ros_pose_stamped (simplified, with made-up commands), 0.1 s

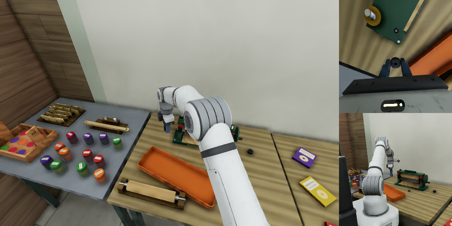R 547 475 113, 0 -1 -100, -70 -72 1, 28. Camera 0 188 728, 69 34 -63, 44 -90 0
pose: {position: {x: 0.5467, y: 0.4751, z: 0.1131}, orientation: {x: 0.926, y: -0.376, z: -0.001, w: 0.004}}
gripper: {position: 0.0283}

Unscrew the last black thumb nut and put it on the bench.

pose: {position: {x: 0.5411, y: 0.4779, z: 0.0570}, orientation: {x: 0.828, y: -0.561, z: -0.002, w: 0.004}}
gripper: {position: 0.0184}
